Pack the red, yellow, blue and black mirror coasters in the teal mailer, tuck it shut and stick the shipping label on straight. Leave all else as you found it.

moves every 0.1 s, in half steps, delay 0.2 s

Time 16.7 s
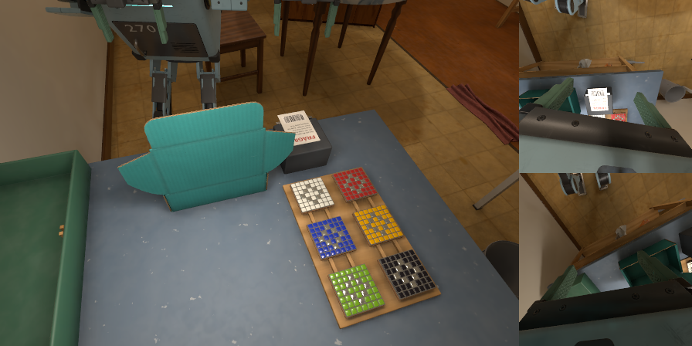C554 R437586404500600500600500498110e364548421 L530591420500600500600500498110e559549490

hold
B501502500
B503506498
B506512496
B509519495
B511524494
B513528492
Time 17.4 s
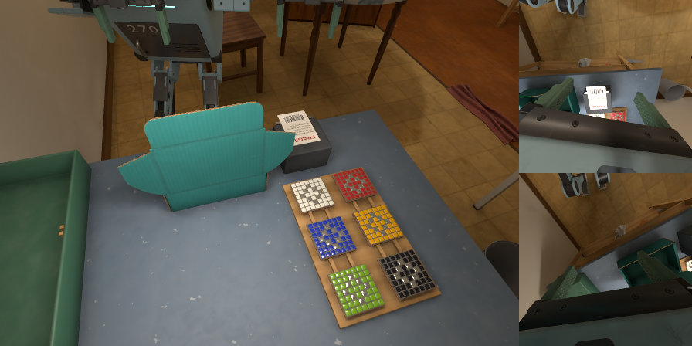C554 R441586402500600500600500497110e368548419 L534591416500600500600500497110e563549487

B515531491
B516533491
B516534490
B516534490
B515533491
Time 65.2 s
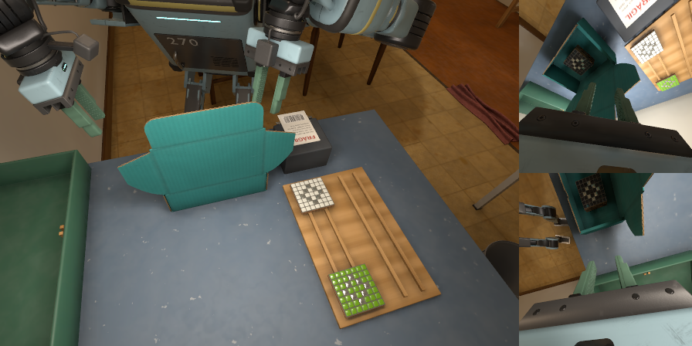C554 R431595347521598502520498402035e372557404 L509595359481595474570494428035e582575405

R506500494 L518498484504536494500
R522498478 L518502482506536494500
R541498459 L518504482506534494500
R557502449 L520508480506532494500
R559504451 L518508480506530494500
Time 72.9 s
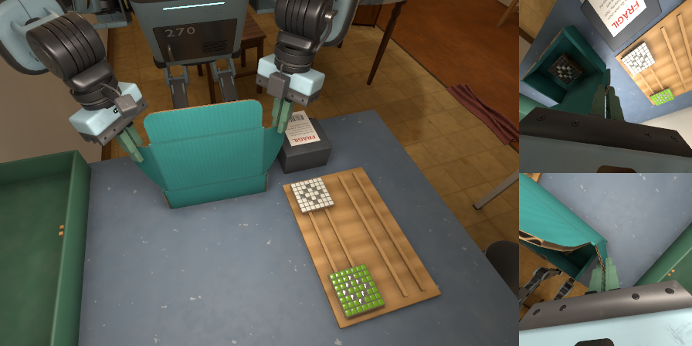C554 R448609340519597487451498413003e378562395 L513606355489597480583498444004e551576432

R508502512500536500500e502480508 L486506506498462500500
R508504514498536498500 L486506506498462500500
R508504514498536498500 L488506506496462500500
R510504514498536498500 L486508506494462500500
R510504514496536496500 L486508504494462502500
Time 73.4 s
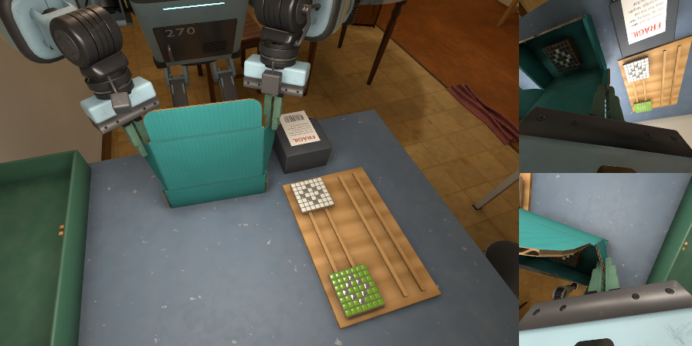C554 R450610344514597480424498435003e378558396 L510606357497597475597497476004e552575433

R510506516494536494500 L486508504492464502500
R510506514492536492500 L486508504490464500500
R510508516490534492500 L488508506488466500500
R508510516488532490500e492502500 L486510506484466502500
R508512518486530488500e486506500 L486510506480468502500
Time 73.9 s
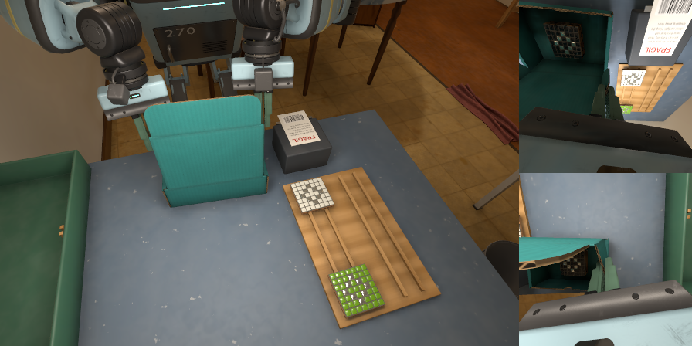C554 R453611348510594468406498465003e378554398 L506608359506594467599498510004e553576433

R506514518482528486500e486502502 L486510508480470500500
R502520520478524484500e482508500 L488510510478472498500
R500524522476520484500e478514498 L488510510474474498500
R498528524472512485500e480520496 L488514512470478499500
R496532524468506487500e482520496 L490518514468482499500
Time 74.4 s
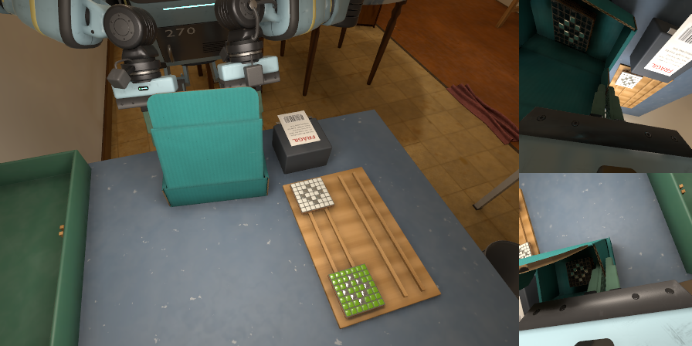C554 R454614353511584448401506489004e373556398 L502611362517586451593503537004e555578433

R496534522468502487500e486518496 L492522516468488495500
R494536518468500489500 L494526518466494493500
R494538516468500489500 L494528518466496493500e510518504
R496538514468500489500 L496530516466498491500e506516502
R496532510474498490500 L496532512466500491500
